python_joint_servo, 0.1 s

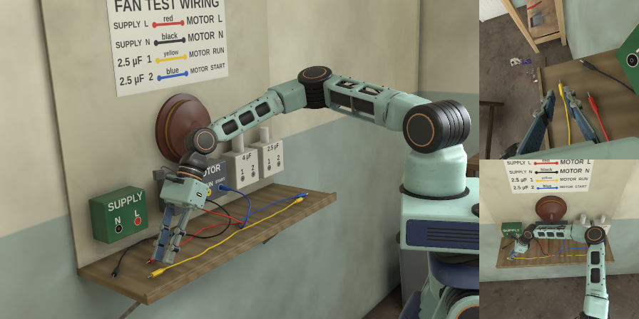R joints 40 79 73 92 -62 42 -29, 627 168 48, 20 52 -83, 93 -38 -1, 23. Torso joints 403. Camera 96 1273 588, 28 -92 -26, -96 -28 -5
arm.servo_j([0.705, 1.376, 1.271, 1.603, -1.074, 0.736, -0.511])
arm.gripper.move(0.023)
torso.move(0.403)

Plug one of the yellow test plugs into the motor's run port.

arm.servo_j([0.707, 1.377, 1.272, 1.605, -1.076, 0.733, -0.514])
